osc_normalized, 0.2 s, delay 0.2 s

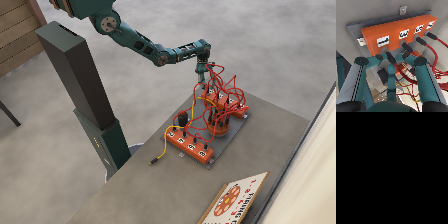R 468 -240 106, -34 -55 -77, -38 -67 64, 21, tips 0 -22 153, 17 10 152, -13 8 150. Base. Camera -409 -846 1180, 43 48 -77, 67 -73 -8

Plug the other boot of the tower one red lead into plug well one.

[0.000, 0.000, 0.000, 0.000, 0.000, 0.000, 0.68, 0.000, 0.000, 0.000, 0.007, 0.002, 0.004, -0.023, 0.010, 0.009, 0.000, 0.000, 0.000]
